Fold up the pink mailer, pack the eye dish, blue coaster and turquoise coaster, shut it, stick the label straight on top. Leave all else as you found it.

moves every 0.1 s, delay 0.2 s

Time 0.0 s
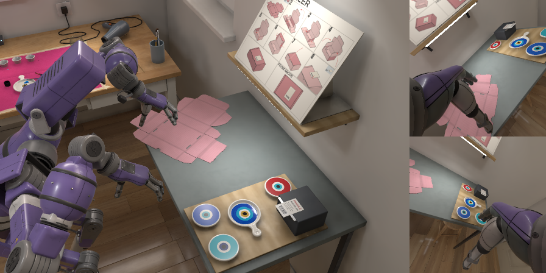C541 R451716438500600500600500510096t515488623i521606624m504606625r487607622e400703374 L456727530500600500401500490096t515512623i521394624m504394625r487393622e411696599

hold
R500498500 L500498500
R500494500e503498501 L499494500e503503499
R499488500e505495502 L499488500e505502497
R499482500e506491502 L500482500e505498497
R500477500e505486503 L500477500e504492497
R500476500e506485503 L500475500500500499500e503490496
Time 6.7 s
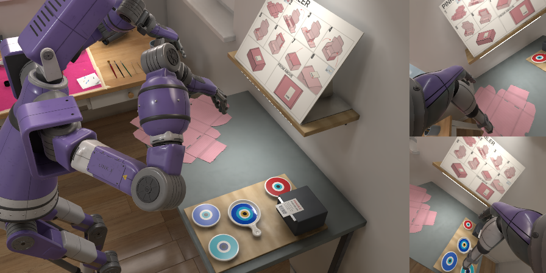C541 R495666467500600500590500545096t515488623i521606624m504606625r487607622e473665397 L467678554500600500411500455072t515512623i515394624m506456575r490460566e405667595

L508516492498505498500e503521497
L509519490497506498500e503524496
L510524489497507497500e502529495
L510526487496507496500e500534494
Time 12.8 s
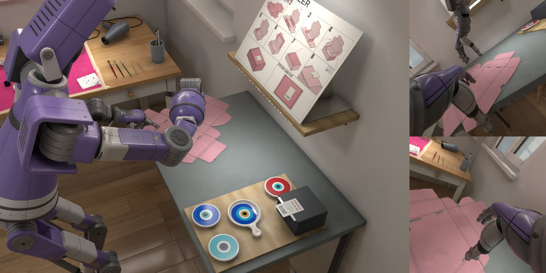C541 R486748568500600499513501599073t515505626i521592626m504594625r488594622e473699470 L438759551528595512413531461072t515512623i515394624m506456575r490460566e330736530

Rt500498499i500502499m500499500
Rt500493499i500504499m500501500
hold
R500510500 L500502500501500500500t500495501i500504501
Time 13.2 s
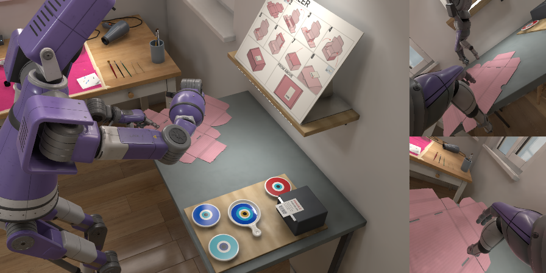C541 R486748568500600500513500599072t515506625i521592626m504592625r488594622e473699470 L438759551528595512413531461072t515512623i515394624m506456575r490460566e330736530

R501527500 L500505500501500499500
R500538499e493513502 L500508500501500498500t500492501i500508501
R501537499t500499500 L500509500501500497500t500493501i500508501
R500530499 L499509500501500497500t500490500i500511498
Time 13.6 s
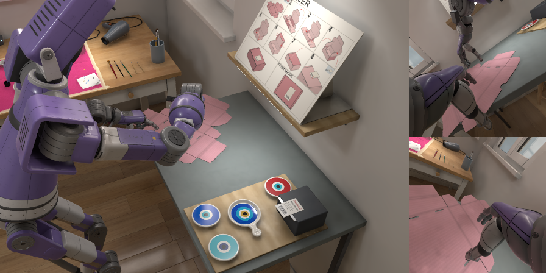C541 R486756568500600500513500599078t515501625i521594625m504594625r488594622e471703471 L438760551529595513414532461064t515507624i516400625m506456575r490460566e329736529

R500520500 L499509500501500498500t500490496i500512491
R500513501 L500509500502500498500t500490491i500512486
R500509500 L500509500501500498500t500488484i500510485
R500507500 L500508500501500498500t501491486i500504493
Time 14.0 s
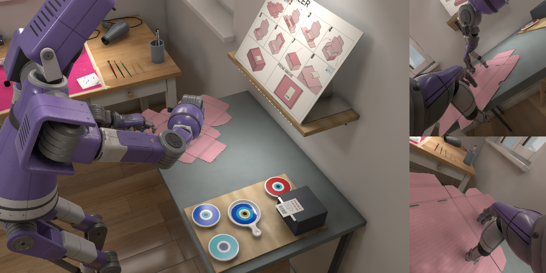C541 R486766568500600500513500599079t515500625i521594625m504594625r488594622e469706472 L438764551533593515415536462042t516493621i516417617m506456575r490460566e327735527

L500504500t500495492i500503496
Lt499499499i500501500
Rt500501500 Lt500496500i501505498m500500498r500500499
Rm500502501 Lt500499500i500500499m500500499r499500500
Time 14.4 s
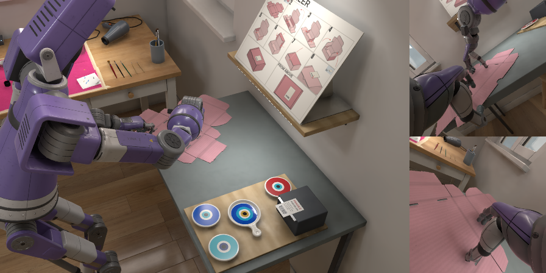C541 R486766568500600501514499599079t515499624i521594625m504592625r488594622e468706472 L438766551534593516416538462031t516485608i516422609m506456575r490460566e326734525

Lt500496498i500503499m500500498r500500499
Lt500501498i500498500m500500501r500500501
Rt500502500
Rm500503501
Lt500501500
hold
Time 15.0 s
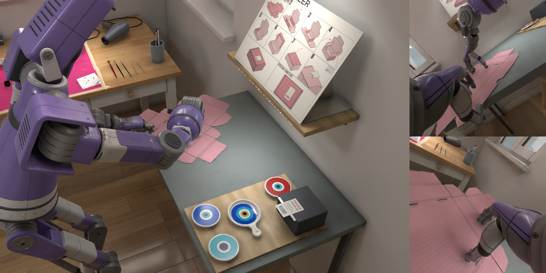C541 R486766568500600501513499599079t515499624i521594625m504593625r488594622e468706472 L438766551534593516416538462029t516483607i516423608m506456574r490460566e326734525

hold
Rt500503500m500503501
Rm500504501
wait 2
Rm500504502
Rt500503501
L501501501
Rm500505501 L501501502
Rt500501500
Rm500506500
hold
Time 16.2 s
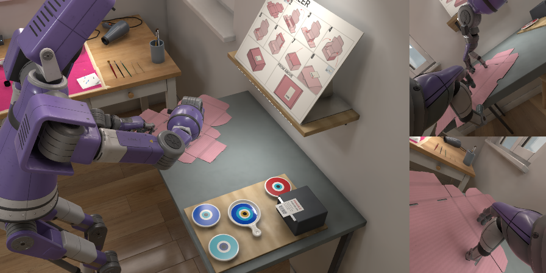C541 R486766568500600501513499599077t515501625i521594625m504592626r488594622e468707472 L438766551534593516416538462029t516484607i516423608m506456574r490460566e327735526

Rt501500500 L500502500
R499507498m500506500 L501511501500500498500
R499509498t500499500 L501520502501500497500
R498510497m500506500 L504518504
R497512496 L508509507
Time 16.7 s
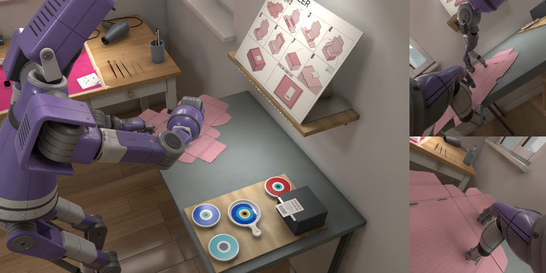C541 R486766568500600501513499599078t515501624i521594625m504594625r488594622e468706472 L438770552536592516416540462029t516484607i516423608m506456574r490460566e326734524

L511502508
Rt502498500 L510500508
Rt503497500m501502501 L508496506
L505491504
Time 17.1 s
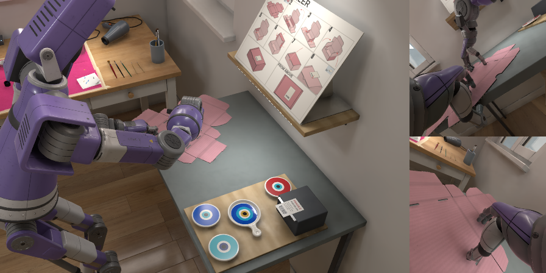C541 R486766568500600501514499599078t513502624i521594625m503596625r488594622e468707472 L442772554537591517417540462029t516484607i516423608m506456574r490460566e330736526

Rt503496500 L505486503498501503500
Rm501501501 L506483503497501506500
Rt504496500 L508481504496500508500
Rt504495500m501500501 L510481506496500508500t500498499
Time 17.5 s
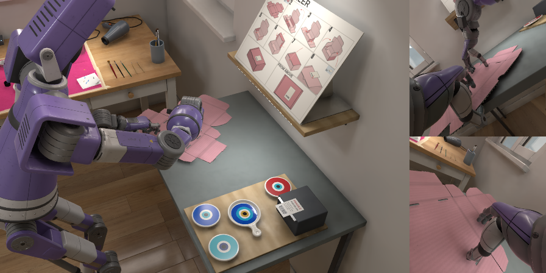C541 R486766568501600501514499599078t513502624i521594625m504596625r488594622e468707472 L443768555533593515415536462031t516485608i516423608m506456574r490460566e332737531

L512483509496500509500
Rt505495500 L513485511496500509500i500501500
Rm501500501 L514487513497500507500t500496499i500503499m500500499r500500498
Rt506495500m501500501 L514490515498500505500t500493499i501506499m500500497r500500497
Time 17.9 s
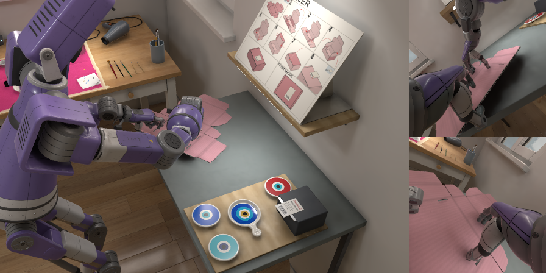C541 R486766568501600500513499599078t513501625i521594625m504595625r488594622e468706472 L446762558522597510411524461031t516485608i516423608m506456574r490460566e342740539

L514494516499500501500t500488498i501509497r500500497
Rt506495499m501499500 L514497517501500497500i501508498m500500497r500500497
Rt503497499i500499500m501500500 L512503518503500493500t501484496i502509497m500500497r500500497
Rt501504500i500497500m500498500 L509507516504500491500t500488497m500500497r500500497
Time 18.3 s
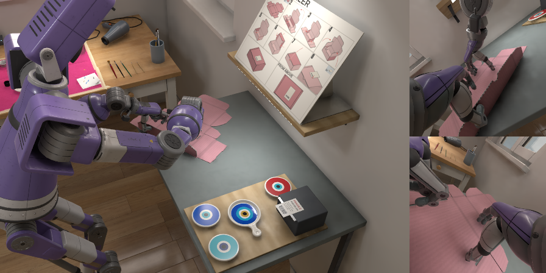C541 R486766568501600501513499599079t515500625i521594625m504595625r488594622e468707472 L451759564520598508411522461022t517481607i517432605m506456571r490460563e349741544

Rt501508501i500495501m500496501 L502506506t500490497i501506499m500500497r500500497
Rt501506501i500498501m500496501 L495501494501500500500i500503501m500500497r500499497
Rt501504501m501497501 L492500487499500503500t500495499i500503501m500500497
Ri500501500 L492501486499499502500i500503501m500500497r500499498
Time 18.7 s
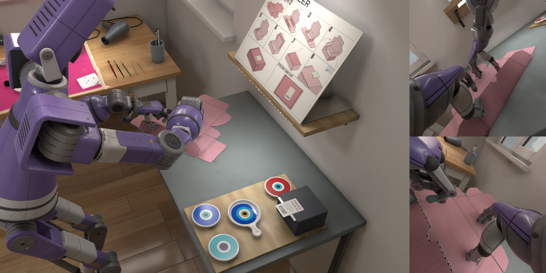C541 R485766568500600501513499599078t514501624i521591626m503596625r488594622e468707472 L453760566527595512413530461006t517468604i519439604m506456567r490459559e346741543

Rt501502500m501497500 L492502487500497501500t501499501i500501501m500499498r500499499
Rt501503500i500500499 L492503487500495500500t500504503i499497503m500500509r500501508e493501480
Rt501504500 L493505488500491499500t500503503e493500479
Rt501503501 L493505490500489499500i499500502e494500481
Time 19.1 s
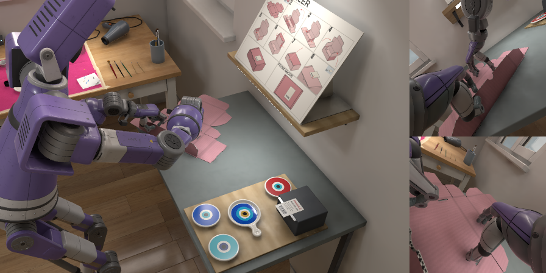C541 R485766568500600501514499599078t514501624i521591626m503596625r488594622e468707472 L449761560525596512414528458004t518467604i519440606m506456566r490459559e344741537

Rt501502501i500500501 L494504493501492499500t500498500i500502500m500500502e495500486
Ri500501501 L497503496t500494498i501506498m500500498r500500498
Rt501501500i500501500 L498503498t501488495i502510495m500500497r500500497
L498502498t502484492i503514492m500500497r500500497
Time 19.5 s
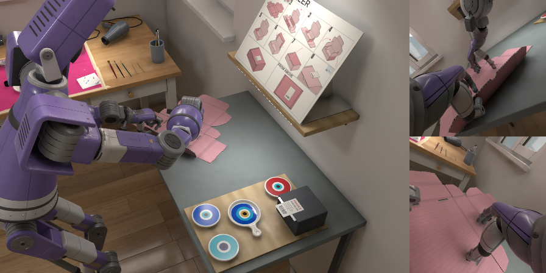C541 R485766568500600501514499599077t514501625i521591626m504595625r488594622e468707472 L446762557525595516419530449004t518467606i518440607m506457573r490460565e341741531

Rt502502500 Lt501486493m500500497r500500497
Rt501501501 Lt501489495i502508496m500500497r500500497
L500500501t501489494i502510495m500500497
Lt501488492i502511493m500500497r500499497
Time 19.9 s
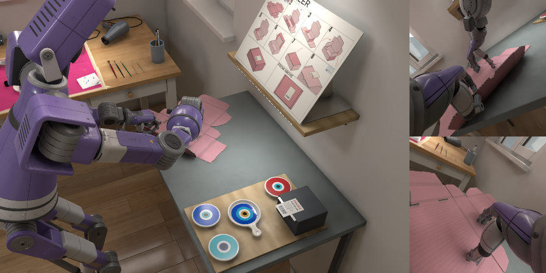C541 R485766568500600501514499599077t514501624i521592625m504594625r488594622e468707472 L445763556525595516419530449000t519461605i519444606m506457569r490460561e340741530

Rt502501500 Lt500486491i501514491m500500497
Lt500485491m500500497r500499497
Rt502503500 Li503514492m500500497r500499498
Rt502502500 Lm500499498
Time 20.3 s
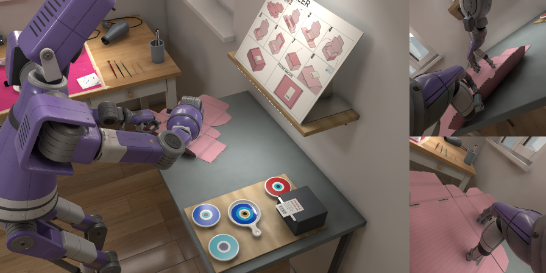C541 R485766568500600500513500599078t513501624i521592625m504594624r488594622e468707472 L445762556525595516419530449000t519461605i519444606m506456565r490459558e340741530

hold
Rt502501500 Li503514491m500499499r500499499
hold
Rm500499501
R500505497i500501500
R501494496t501500501
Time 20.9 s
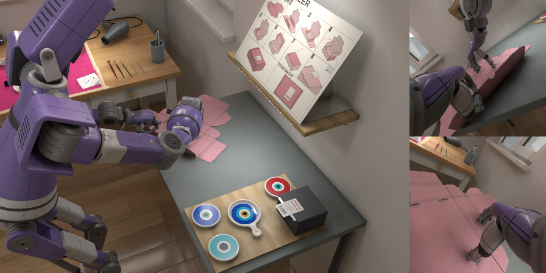C541 R485766568500600501513499599078t514501624i521592625m504594624r488594622e468707472 L445762556525595516419530449000t519461606i519445607m506455563r490457556e340741530

R505488490499499501500 L504502499500503501500
R512487480500498500500t500498500i500501500m500499500r500501500 L509502497500508501500
R516494471500497500500t500496500i500504500m500504500r500504500 L513501494500512500500
R518497467500497500500t500495500i500505500r500505500 L514501493500513500500
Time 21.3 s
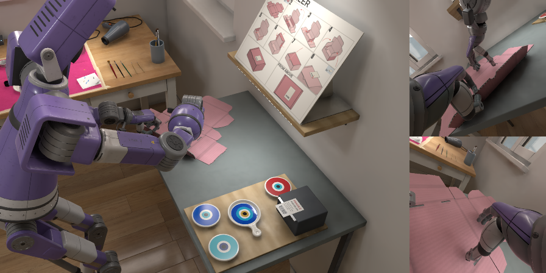C541 R487763564500600500512500599078t515500625i521593625m504594625r488594622e471706467 L447763556525596515417529453000t518461606i519446606m506455563r490457556e341741533

R518497468499497501500t500495500i500505500m500505500r500505500e511495472 L515501493499513500500
R517497469499497501500t501496500i500504500m500504500r500504500e510494473 L514501494499513500500
R518497468500497500500t501495499m500505500r500504500e508495473 L515501494500513500500
R517497467500497500500i500503500r500503500 L515501493500513500500
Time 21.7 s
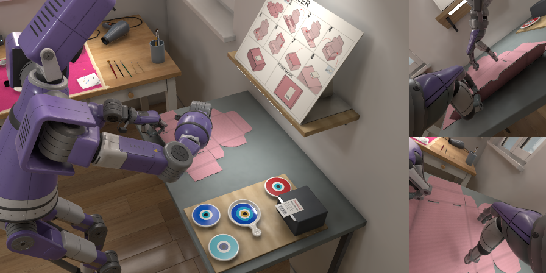C541 R495761551500600500508500600090t515494625i521600625m504599625r488600622e476705456 L453763553528596510410529468000t518460606i519446606m506455563r490457556e344741543

R514497474500497501500 L512501494500510500500
R507499486
L501501500500502500500
hold
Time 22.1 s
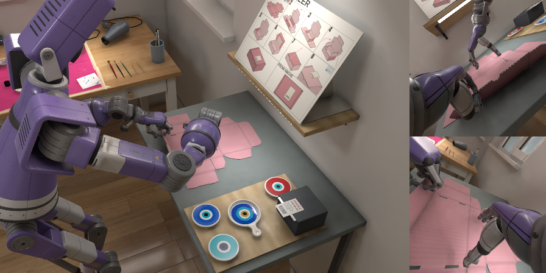C541 R500760540500600500504500600096t515491624i521603625m504603625r488603622e477704447 L458763551529595506407530480000t518460606i519446606m506455563r490457556e348739549

hold
R502502498500502500500 L503501499500497501500
R504503495500503500500 L505500498500493501500
R505504493500504500500 L507500497499491500500
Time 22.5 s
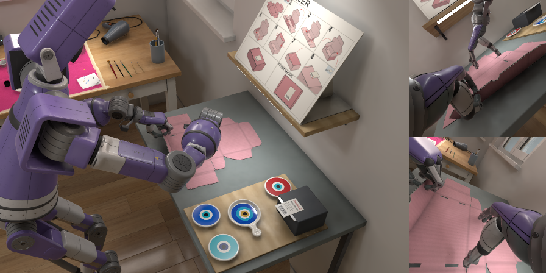C541 R500760540499600500505500600096t515490624i521603625m504603625r488603622e477704447 L458763551529596507407530480000t518460606i519446606m506455563r490457556e348740549

R505503493500504499500 L507501498500492500500
R505504493500504499500 L507501499500492500500
R505504493500503500500 L507501499500491500500
R505504493500504500500 L507501498500491500500e512505484
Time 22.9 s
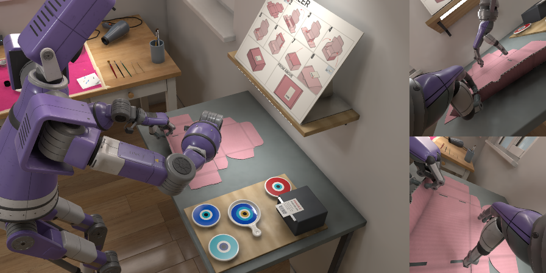C541 R502762537500600500510500599096t515490624i521603625m504603625r488603622e477704444 L460763550528596509410529469000t518460605i519446606m506455563r490457556e352742541

R505503494500504500500 L507502498500492501500e511503490
L504501499e507501495
R501501499 L502501499500498500500e503500497
R500509500
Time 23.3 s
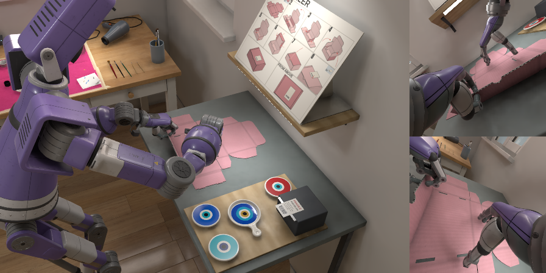C541 R504763535500600500515500599096t515490624i521603625m504603625r488603622e477705442 L463762550526596512413529460000t518460605i519446606m506455563r490457556e356744536

R500517500 Lt502489493i502509495
R500519500 L501501500500500501500t500496498i500503498e501500505
R500516500 L501501500500500502500t500501500i501500500e503499509
R500515498 L502502500499501502500t500502500i500499500
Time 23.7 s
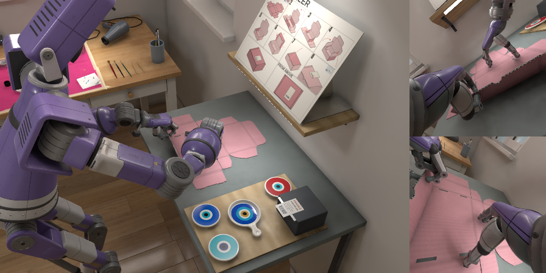C541 R504767535501600501515499599096t515490624i521603625m504602625r488603622e476707443 L463762550526596512413529459000t517460605i519446606m506455563r490457556e356744537

Rt500501501m500502501 L502502500499501502500t501500500
Rm500503502 L503501500499501502500t501501500i500499500
Rt500503501m500504502 L503500499499501502500t501502500i500498500
Rm500505502 L503500500t500508499i499491500m500501503r500501503
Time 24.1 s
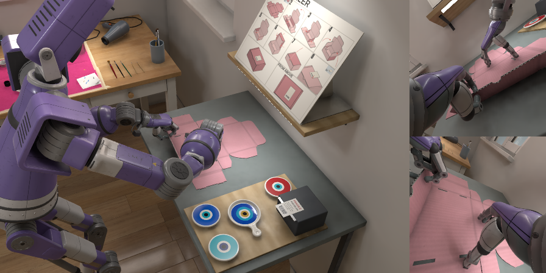C541 R504767536501600502515497599096t515489623i521603625m504600624r488603622e475707443 L463763549524596511412526460000t518462606i519445606m506455563r490457556e358743539

R499514497t499503501 L503500500499501502500t500512501i498490501m500501507r500501505
Rt499504501m499506502 Lt499510502m500502507r500501505
Lt500504501i499496501m500500506r500501506
Rm499507501 Lm500500505r500501505
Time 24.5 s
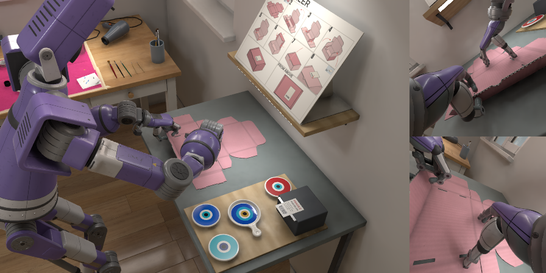C541 R504767536502600503515497599096t515490624i521603625m505600625r488603622e475707443 L463763549522597510411524461012t518473606i518435607m506457569r490458560e359744540

Rt499504501m499507501 Lr500501504
Rm499508501
Rt499504501
Rm499509500
L502501502
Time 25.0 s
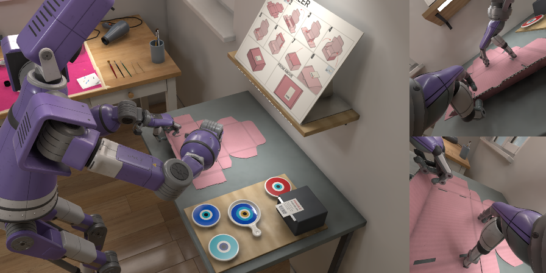C541 R504767535502600503515497599096t515490624i521603625m504601626r488603622e475707442 L463763549522597509411524461013t518473606i517434607m506457574r490459566e359744540

Rt499504501 Lm500500501
Rt499504501m498509500
Rm498510500
Rt499505501
L503500502500503502500t500502500i500498500
Rm498511500 L504499502499509505500
L506498504498514507500t499503500i499497500
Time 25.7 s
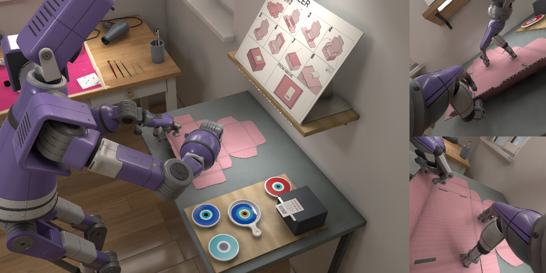C541 R504767535501600503515497599096t515491624i521603625m504601625r488603622e475707443 L463763549522597509411524461013t518473606i517433607m506457574r490459566e360743541

L508496505497514507500
L512494506498510504500t499502500i500498500
Rt499505501m499511500 L516493507499505500500
Rm499511499 L519495508500502496500
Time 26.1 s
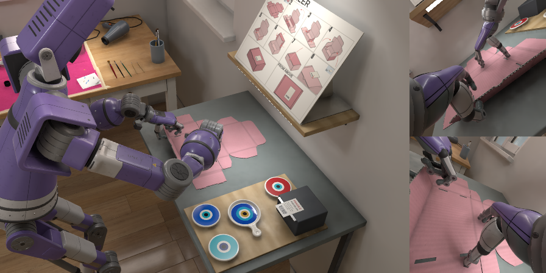C541 R504767535501600503515497599096t515491624i521603625m504602625r488603622e475707442 L465761550515599504404515476018t517476607i517430607m506457574r490459566e365741550

Rt499505500 L520498508501500493500
L520502509502500490500t499499499
Rm499504500 L518506508503500489500
Rm499502500 L514507506502500491500t499498499
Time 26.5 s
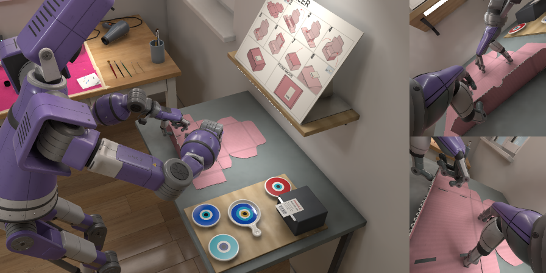C541 R504767536501600502515498599096t515490623i521603625m503609625r488603622e476707443 L473760553521598505405522479020t517478607i517429607m506457574r490459566e368741551

Rm500500501 L509505504501500495500
Rm500498501 L500501500500500499500i500501500
Rm501496502 L489499496499500503500t500496499i500503499m500500498r500500499
Rm501494502 L482498494499500505500t500495499i500505499m500500497r500500497
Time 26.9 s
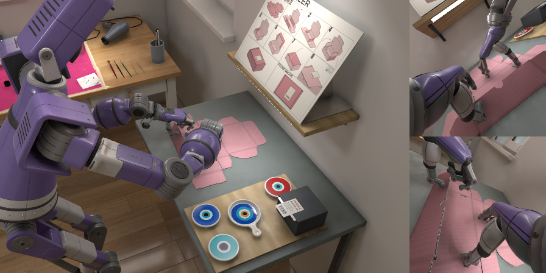C541 R504767535501600501515499599096t515491623i521603625m503611624r488603622e476707443 L477761554531595507407532480020t517478606i517429607m506457574r490459566e367741550

Rm501492502 L479502493499500506500t501495500m500500497
Rm501491502 L480506493499500505500t500497500m500500497r500500497
Ri501499500m501489502 L481509493498500505500t500501501i499498501m500500503r500500503
Rm501488503 L486508495t500503501
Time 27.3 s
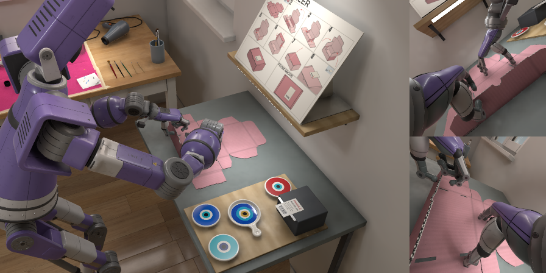C541 R504767536501600501515499599096t515490623i521603625m503611624r488603622e476707443 L469761552526596506406526480013t517473605i518434606m506457571r490459563e362741550

Rm502487503 L493505497
Rm502486503 L499503499500500501500r500500501
Rm502484503
Rt498506501m502483502
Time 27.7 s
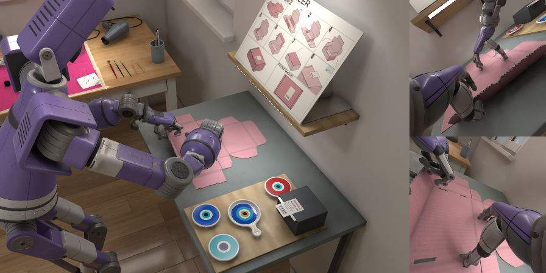C541 R504767536501600502515498599096t516490623i521602625m503610624r488603622e476707443 L464763550523597505405523479016t517475606i517432607m506457575r490459566e359741549

Rm501482502
R498515496i499500500m501481502 L499502508500502502500t500501500i500498500
R498516496t497506501m501481502 L495504520499507504500
R499517496m501481502 L492506531499512506500t500502500i500497500
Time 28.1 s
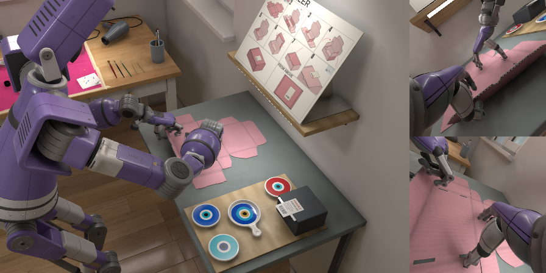C541 R504767536501600502515498599096t515489623i522602625m504608624r488603622e476707443 L465763550522597505405523479016t517475606i517432607m506457575r490460566e359741550

Ri500501500m502481503 L492506534499514507500
Rm502481503 L498503529499515506500t500502500
Rm502481503 L507498521499517504500i500499500
Rm501480502 L513495511500519502500t500502500i500498500
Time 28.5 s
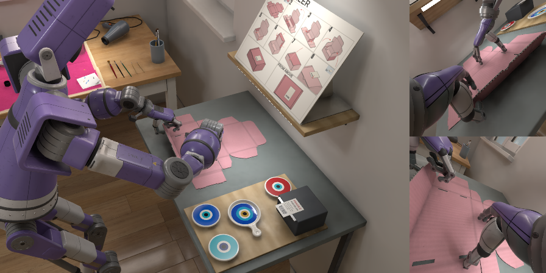C541 R504767536501600502515497599096t515488623i521603625m504605624r488603622e475707444 L461765561514599501401514495020t517477606i517429608m506457575r490460566e358734567

Rm501480502 L515494504500519500500
L515494499499519500500t499503500i499498500
Rm501479502 L516494496499520500500t499502499
L515494493500520500500t498503499i499498500
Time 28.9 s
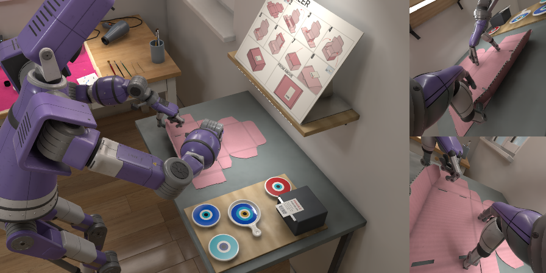C541 R504767536502600503515497599096t515488623i521603625m504605625r488603622e475707444 L465763565512599498403512521023t517480607i517427608m506457575r490460566e365727577

L515495489500520500500
Rt497508501m501478502 L514496486500520500500t499502499i500498500
L513497484500520500500
Rt496508501 L511498480499519500500t500503500i500497500
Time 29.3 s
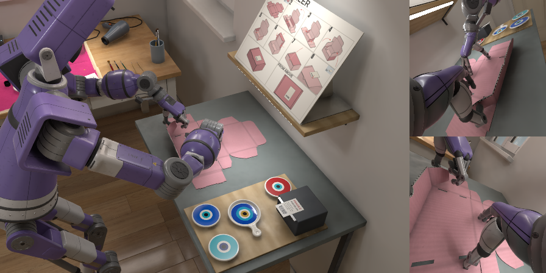C541 R504767537502600503515497599096t515488623i521603625m504605625r488603622e475707444 L471761561511599495413512547027t516483607i516425608m506457575r490460566e374724580

Rm501478502 L509499476499518501500
Rm501478502 L506501474500517501500t499504501i499497501
L502502475500517500500
L500501486t499503502i499499502
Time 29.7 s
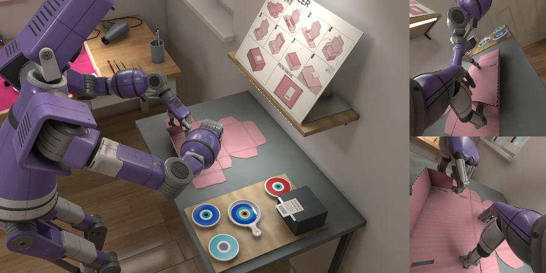C541 R504767537502600503515497599096t515489623i521603625m504604625r488603622e475707444 L474760552509599491428512569031t515485607i516422608m506457575r490460566e383723578

L502498504500497500500t501502502
L503498519500487501500t501502502i500499502
Rm501478501 L499499525500485501500t501501502
L495499528499487499500t500501503i500499502
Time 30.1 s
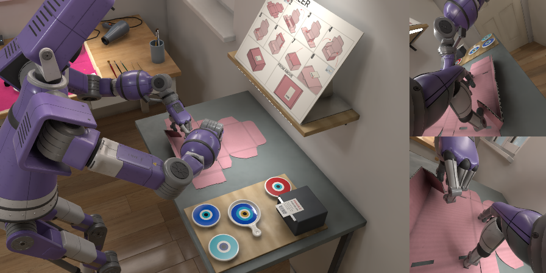C541 R504767537502600503515497599096t515489623i521603625m504603625r488603622e475707443 L475759549509599491433512573036t515489609i515420610m506457575r490460566e384723578

L491497529498490496500t500499501
L491493532496493492500t500498500
L494488534494498488500
Rt497506501 L497489540497502488500
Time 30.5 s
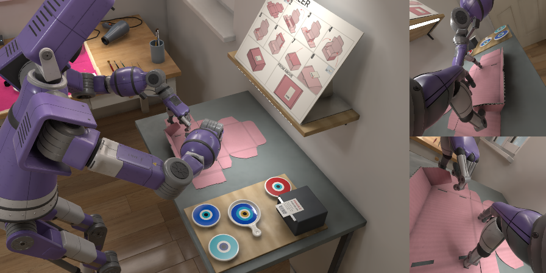C541 R504767537502600503515497599096t514489623i521603625m504602625r488603622e475707444 L472758561513599491422516561037t515489612i515419612m506457575r490460566e375722582

L501495544504505493500
Rt498506501m500481502 L504504546510506498500
L505511544514507503500
L504520533513505504500
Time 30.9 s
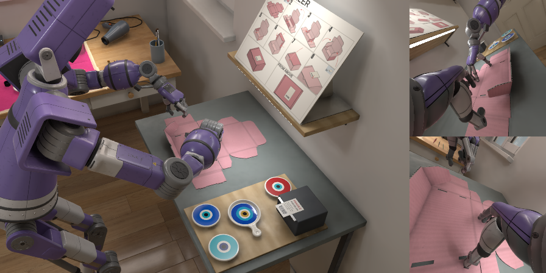C541 R504767537502600503515497599096t514489623i521603625m504601625r488603622e475707444 L471754577526596490427526563035t515488611i515419612m506457575r490460566e373719585

Rm501483502 L504528517508503503500
L502530505
L502520501
R498518494m500484501 L501514500
